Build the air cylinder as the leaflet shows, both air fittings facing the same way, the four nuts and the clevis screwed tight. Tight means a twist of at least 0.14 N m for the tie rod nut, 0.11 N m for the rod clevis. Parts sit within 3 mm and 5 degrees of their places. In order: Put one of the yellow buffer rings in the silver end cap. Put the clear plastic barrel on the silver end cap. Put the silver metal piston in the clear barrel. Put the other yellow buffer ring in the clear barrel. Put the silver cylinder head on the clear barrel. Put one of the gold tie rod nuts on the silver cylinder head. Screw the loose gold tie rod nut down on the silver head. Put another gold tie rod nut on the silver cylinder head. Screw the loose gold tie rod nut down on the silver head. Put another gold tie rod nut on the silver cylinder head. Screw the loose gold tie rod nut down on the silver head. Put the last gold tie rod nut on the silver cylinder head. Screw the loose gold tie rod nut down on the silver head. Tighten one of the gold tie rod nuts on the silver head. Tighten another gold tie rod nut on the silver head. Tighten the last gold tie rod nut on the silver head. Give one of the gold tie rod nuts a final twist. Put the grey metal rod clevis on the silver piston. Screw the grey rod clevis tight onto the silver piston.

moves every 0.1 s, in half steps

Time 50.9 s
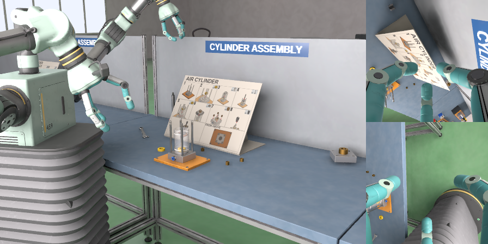C514 R455555487547587514416549476087t500449647i545525647m455525647e372522436 L495515705542591503561469573032t500524647i521488647m480488647e422512698

R480478338494574482500e447566473 L478612608484438518500
R478478337494568478500e451572475 L478616604486438518500
R478478339496560478500 L478620600488440518500
R479482346496552478500 L480622596492440516500
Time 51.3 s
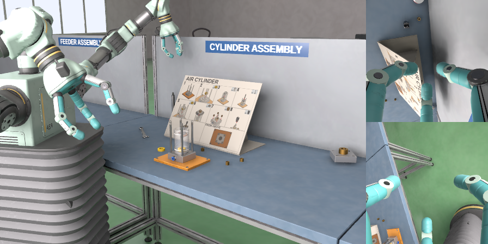C514 R452551454558580487421560514087t500449647i545525647m455525647e363535432 L491538727527596507526485595032t500524647i521488647m480488647e422524704

R483486368498540482500 L480624594494444514500
R486492398498528486500 L480626590496448512500
R491494438 L480626588496454512500
L482624582498460510500
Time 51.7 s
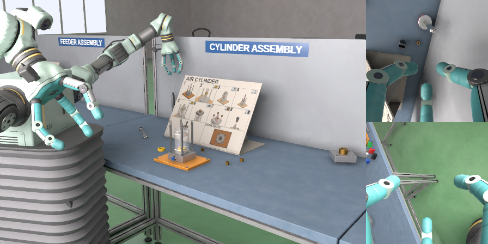C514 R450549435562575476431566529087t500449647i545525647m455525647e358543430 L487561743516598510495490599032t500524647i521488647m480488647e423536708

L485606568500468506500
R498498498 L489580550500478504500
L491544528500488502500
L496516510
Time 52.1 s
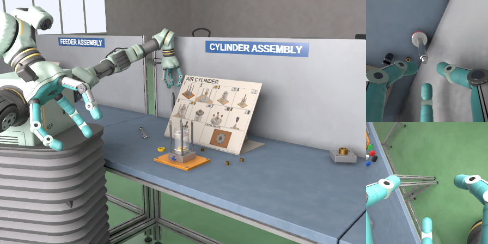C514 R450549434562575475431567529087t500449647i545525647m455525647e357543430 L486577753511599512480491598032t500524647i521488647m480488647e425542709

hold
hold
hold
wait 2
L496496498
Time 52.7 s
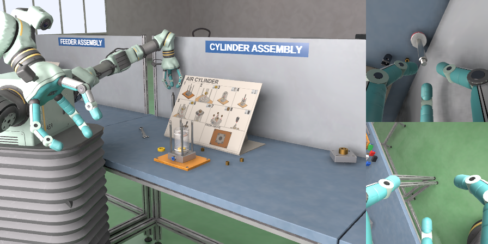C514 R450549434562575474431567529087t500449647i545525647m455525647e357543430 L486578754511599512479490597032t500524647i521488647m480488647e425542709

hold
hold
hold
L496516498
L496534498
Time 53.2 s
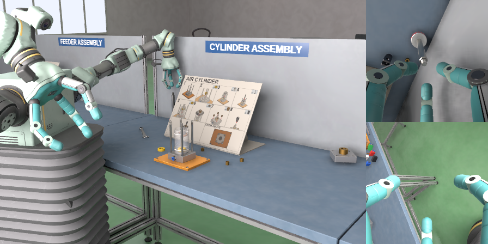C514 R450549434562575474431567529087t500449647i545525647m455525647e357543430 L485578754511599512479490597032t500524647i521488647m480488647e424543709

L496550500
L496552500
L496546500
L496538498
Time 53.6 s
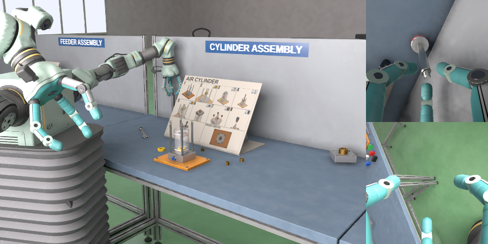C514 R450549434562575474431567529087t500449647i545525647m455525647e357543430 L485588754510599512479490597032t500524647i521488647m480488647e421549711

L498528498
L498522498
hold
L496504500
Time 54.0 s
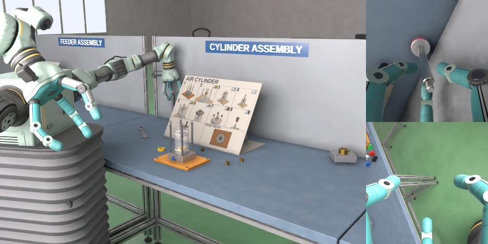C514 R450549434562575474431567529087t500449647i545525647m455525647e357543430 L485593754510599512479490597032t500524647i521488647m480488647e420552712

hold
hold
L498496498
Lt500495500i496502500m504503500
Lm505503500
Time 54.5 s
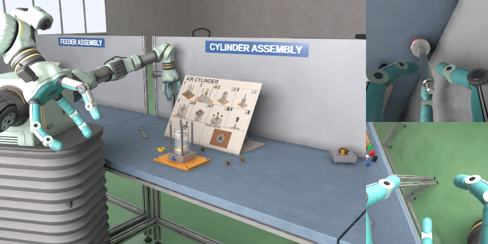C514 R450549434562575474431567529087t500449647i545525647m455525647e357543430 L485593754511599512479491597030t500523647i520488647m480488647e420552712

Lt500495500i496502500
Lt500495500i496503500m505503500
Lt500495500i496503500m505503500
Lt500495500i496503500m505503500
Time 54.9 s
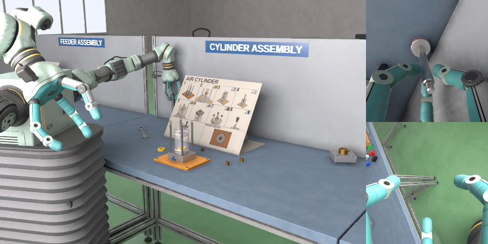C514 R450549434562575474431567529087t500449647i545525647m455525647e357543430 L485593754511599512479491597017t500516647i515491647m486492647e420552712

Lt500495500i495502500m505503500
Lt500499500i495502500m501501499
Li497501500
Lt500491496i491505495m512507494
Lt500485493i485509490m519511489
Lt500484492i483510489m520512488
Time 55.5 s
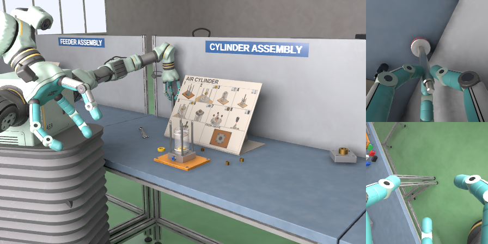C514 R450549434562575474431567529087t500449647i545525647m455525647e357543430 L485593754511599512479491597010t500513647i511494647m488493647e420552712

Lm519511488
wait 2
L496468498
L498436494500504500500
L500396484500510500500i483510488m519512487
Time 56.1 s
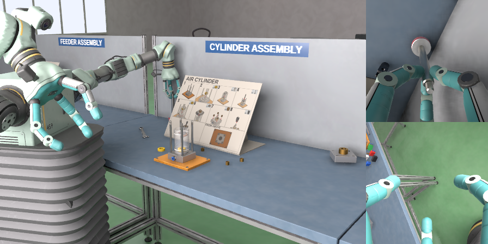C514 R450549434562575474431567529087t500449647i545525647m455525647e357543430 L485591754510599512479491597010t500513647i511494647m489493647e421550711

L501372470500516502500t500483490i481511486m522514485
L503356446502520504500t500481489i478513484m524515483
L504354424502524506500t500480489
L506362402502528506500t500481489m524516482
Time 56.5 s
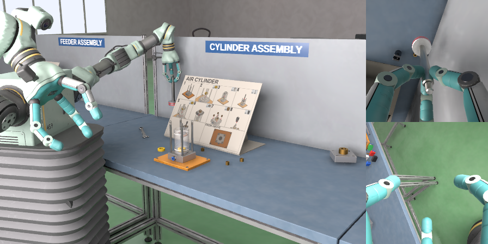C514 R450549434562575474431567529087t500449647i545525647m455525647e357543430 L486566746510599511491490599010t500513646i511494646m489493647e425538708

L506372388500532506500
L509386374500536506500
L509396364500538508500
L511408356500538508500e505420458
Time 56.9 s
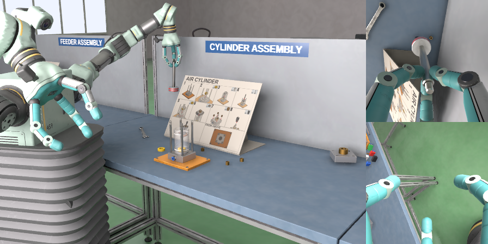C514 R450549434562575474431567529087t500449647i545525647m455525647e357543430 L488546725509599510513489599010t500513646i511494646m489493647e425524703

L511418350498540508500e507420452
L511428346498540506500e513428450
L511436344498542506500
L514444340498544506500
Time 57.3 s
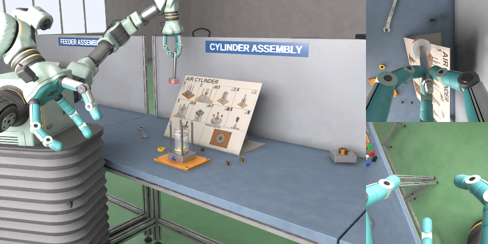C514 R450549434561575474431567529087t500449647i545525647m455525647e357543430 L491533698506599508537490592010t500513646i511494646m489493647e427511695

L514450338498544506500
L514458338496544506500
L514466336496542506500
L514474336496542506500
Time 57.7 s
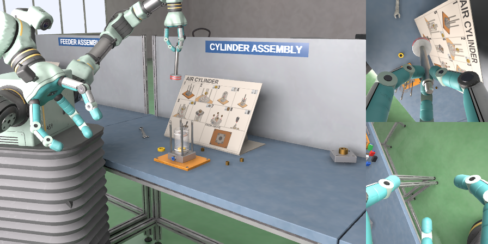C514 R450549434562575474431567529087t500449647i545525647m455525647e357543430 L494526669504600505561493579010t500513646i511494646m489493647e433502684

L514482334496542504500
L514490334496542504500e556478421
L514500334496540504500e558484417
L514510336496536504500e556488413
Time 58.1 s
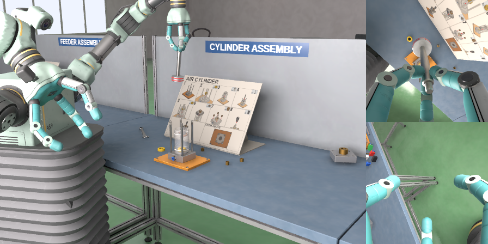C514 R450549433562575474431567529087t500449647i545525647m455525647e357543430 L497524639502600503579496561010t500513646i511494646m489493647e443498670

L516524338496534502500e560502413
L515544344496532502500
L513562354496530502500
L511584382496526502500i477513484m523517483
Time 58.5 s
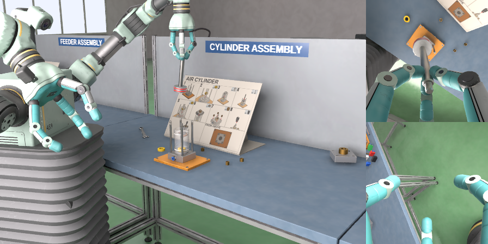C514 R450550433562575475431567529087t500449647i545525647m455525647e357543430 L499530614501600502589498546010t500513646i511494646m489493647e454500656

L508594414496520502500
L505590452496514500500
L502574480496508500500
L500544496
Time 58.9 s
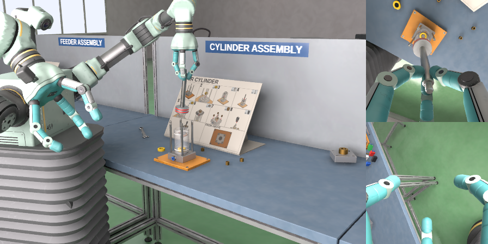C514 R450549433562575475431567529087t500449647i545525647m455525647e357543430 L501547598500600501594500534010t500513646i511494646m489493647e463510653

L498518500498502500500
hold
hold
R498498502
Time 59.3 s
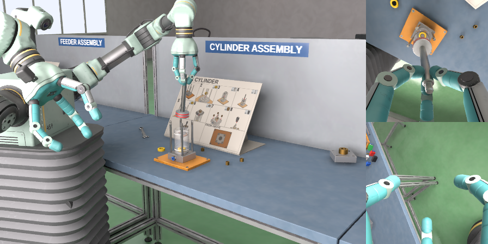C514 R450549433562575475431567529087t500449647i545525647m455525647e357543430 L501550598500600500594500533010t500513646i511494646m489493647e464512654

hold
hold
L498498506
L498498508
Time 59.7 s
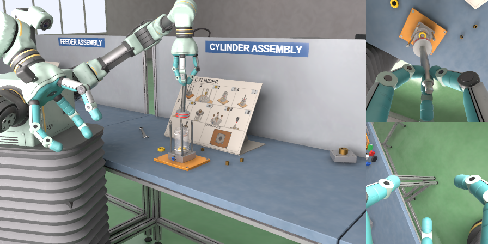C514 R450550433562575475431567529087t500449647i545525647m455525647e357543430 L501550598500600500594500533010t500513646i511494646m489493647e464512654

L498498508
hold
hold
hold
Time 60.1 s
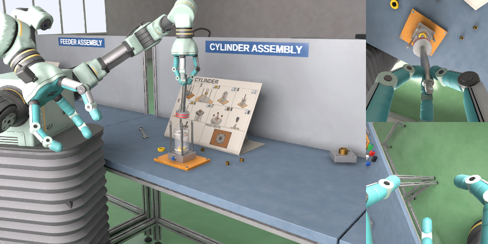C514 R450550433562575475431567529087t500449647i545525647m455525647e357543430 L501551599500600500594500533010t500513646i511494646m489493647e463512655

L494514504
L490534504
L492548504
L494546504
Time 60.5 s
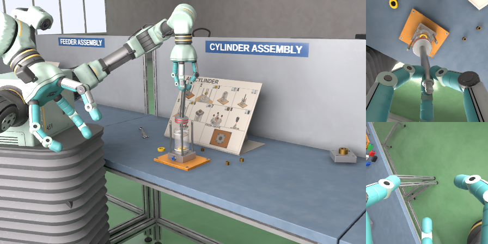C514 R450549433562575475431567529087t500449647i545525647m455525647e357543430 L500557599500600500594500533010t500513646i511494646m489493647e465516657

L498528504
L496512502
hold
hold
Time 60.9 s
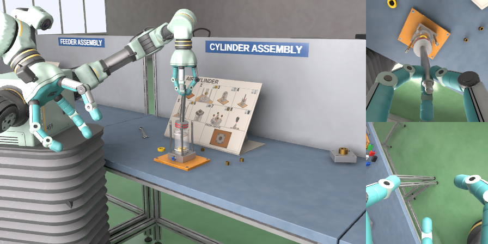C514 R450549433562575475431567529087t500449647i545525647m455525647e357543430 L500560599500600500594500533010t500513646i511494646m489493647e466519658

L498496502
hold
hold
L498504502
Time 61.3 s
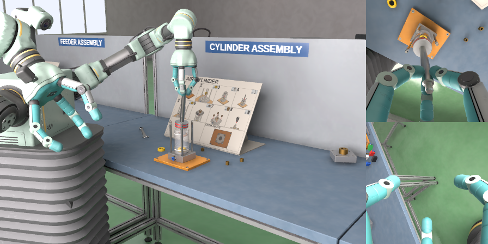C514 R450549433562575475431567529087t500449647i545525647m455525647e357543430 L500560599500600500594500533010t500513646i511494646m489493647e466519658

L498510502
L498516504
L498516504
L498510504
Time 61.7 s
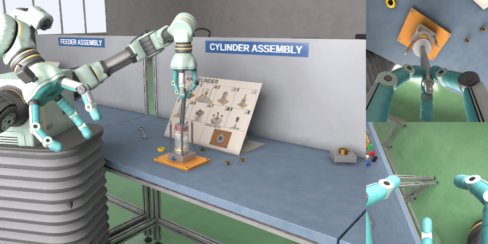C514 R450550433562575475431567529087t500449647i545525647m455525647e357543430 L500563599500600500594500533010t500513646i511494646m489493647e466521659

hold
Lt499481489m522518483
hold
hold
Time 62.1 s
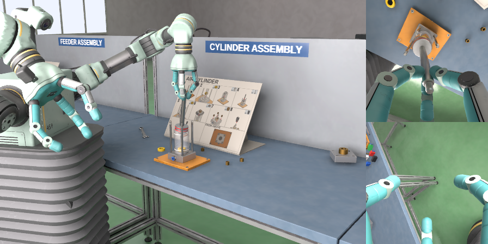C514 R450549433562575475431567529087t500449647i545525647m455525647e357543430 L500564599500600500594500533010t500513647i511494646m488494647e467521659

hold
L498496502
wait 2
L490514508
L484534512
L484552514
L488558512
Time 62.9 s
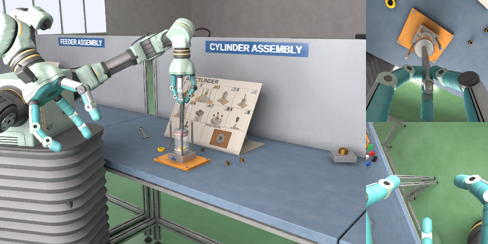C514 R450550433562575475431567529087t500449647i545525647m455525647e357543430 L498567600500600500594500533010t500513646i511494646m488494647e467525662

L494554508
L496546504
L498534502
L498524502t499481489m523516484
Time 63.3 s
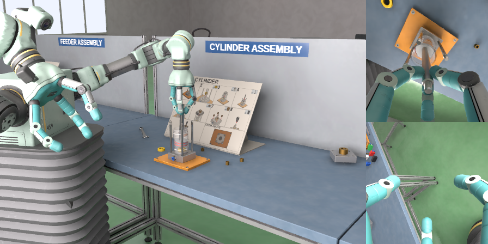C514 R450550433562575475431567529087t500449647i545525647m455525647e357543430 L498578601500600500594500533010t500513647i510493646m488494647e468531664

hold
hold
Lt499481489i479514484m524515483
hold
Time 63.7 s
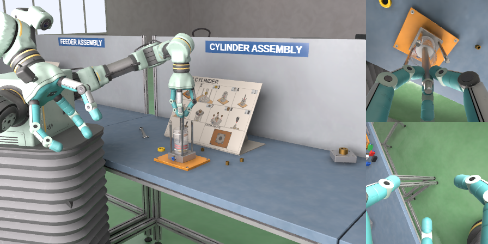C514 R450549433562575475431567529087t500449647i545525647m455525647e357543430 L498580601500600500594500533010t500513646i510493646m488494647e469532664

hold
Lt499490495i488508493m513508493
Lt500501500i499500500m500501500
Lt500502500i501499500m499500500
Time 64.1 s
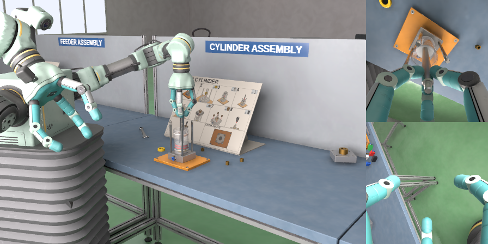C514 R450549433562575475431567529087t500449647i545525647m455525647e357543430 L498580601500600500594500533010t500513647i511493647m488494647e468532664

L498496502t500502500i502499500m498499500
Lt500503499i503498499m497498499
L498494502t500507499i507496499m493496499
L498478502t500510500i510495500m491494500
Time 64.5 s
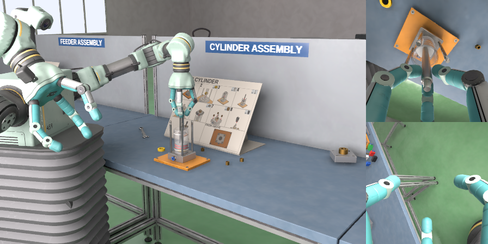C514 R450550433562575475431567529087t500449647i545525647m455525647e357543430 L498580601500600500594500533020t500518646i515491646m484492647e468531664

L498460502i508496500m493495500
L498444502
L498440502
L498456502
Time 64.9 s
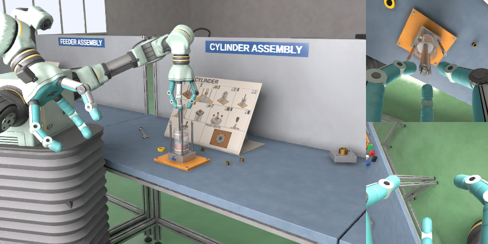C514 R450550433562575475431567529087t500449647i545525647m455525647e357543430 L498572601500600500594500533036t500526647i522487646m477487647e467526663

hold
hold
hold
L490478516t500504500i503498500m497498500
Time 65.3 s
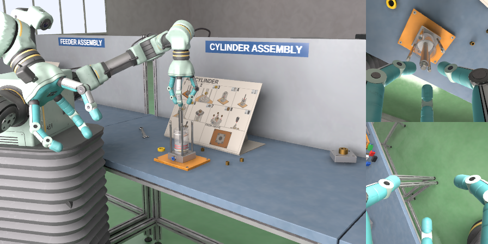C514 R450550433562575475431567529087t500449647i545525647m455525647e357543430 L498569601500600500594500533036t500526647i523487646m477487647e467525662

L477466534500498498500
L459492563500494498500
L442538589500492500500
L436584599500492502500
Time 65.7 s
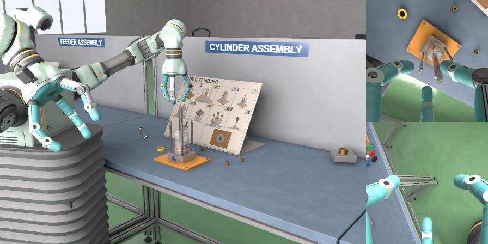C514 R450550433562575475431567529087t500449647i545525647m455525647e357543430 L490570612501600500593499536043t500530647i525485646m474485647e462525672

L438608597500492502500
L442620587500490500500
L446626579500490500500
L452630569500490500500
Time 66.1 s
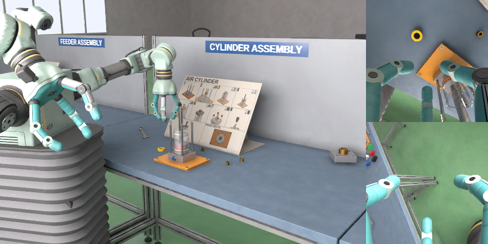C514 R450549434562575475431567529087t500449647i545525647m455525647e357543430 L482589625500600500591500541043t500530647i526485646m474485647e453540689

L461630559500492502500
L471614541500494500500
L481590526
L490552512500498500500
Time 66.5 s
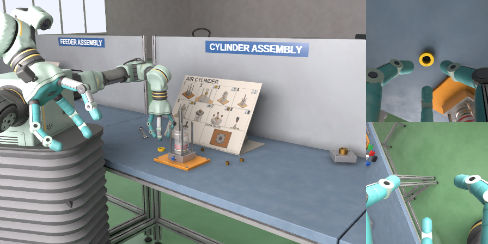C514 R450549434562575475431567529087t500449647i545525647m455525647e357543430 L476612634500600500589500545044t500530647i526485646m474485647e446552697

L496522504
hold
hold
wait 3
L500498500
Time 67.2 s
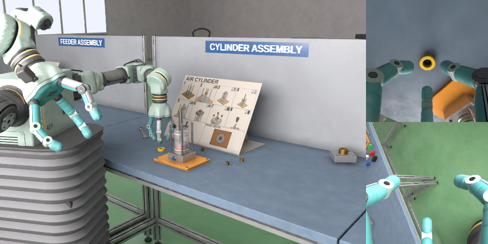C514 R450549433562575475431567529087t500449647i545525647m455525647e357543430 L476613634500600500589500545044t500530647i526485646m474485647e446553698

hold
hold
L498498500
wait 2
L498516502
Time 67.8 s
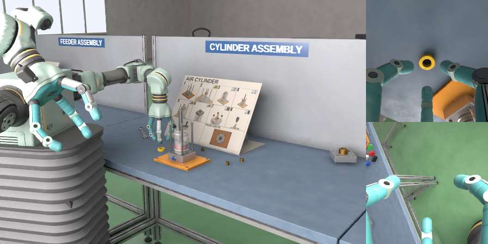C514 R450549433562575475431567529087t500449647i545525647m455525647e357543430 L476613634500600500589500545044t500530647i526485646m474485647e446553698

L498536502
L498544504
L498538502
L498530502
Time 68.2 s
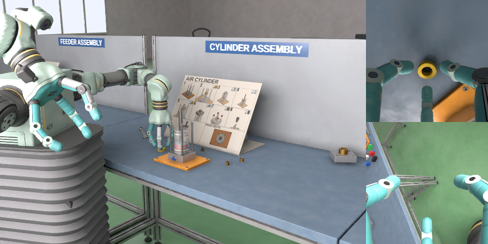C514 R450549433562575475431567529087t500449647i545525647m455525647e357543430 L476621634500600500589500545044t500530647i526485646m474485647e446556698

L498522502
L498514502
hold
hold
hold
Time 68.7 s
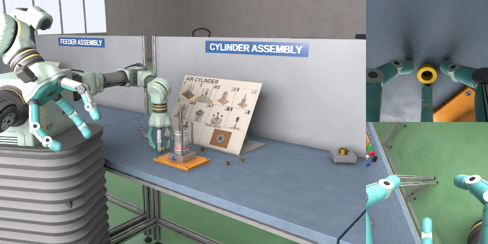C514 R450549433562575475431567529087t500449647i545525647m455525647e357543430 L476623634500600500589500545043t500530647i526485646m474485646e446557698

Lt500496500i497502500m503502500
Lt500495500m504502500
Lt500495500i496503500
Lt500495500i496502500m504503500
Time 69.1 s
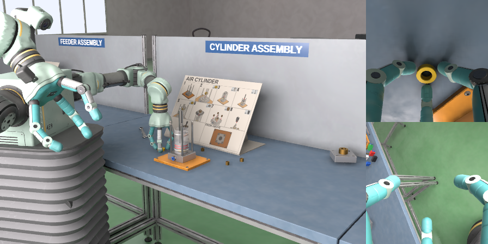C514 R450549433562575475431567529087t500449647i545525647m455525647e357543430 L476623634500600500589500545036t500526647i522487646m477486646e446557698

Lt500495500i496502500m504503500
Lt500495500i496502500m504503500
Lt500494500i496502500m504503500
Lt500494500i496503500m504502500
